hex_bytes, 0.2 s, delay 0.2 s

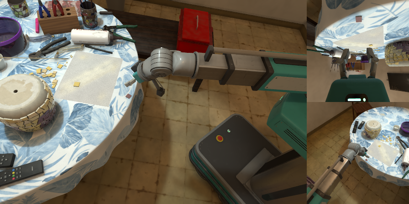R -20 594 484, -47 83 29, -52 0 -85, 42. Camera 707, 9 83 54, 99 -11 0

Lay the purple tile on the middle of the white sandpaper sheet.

88F8018CF80080080065E
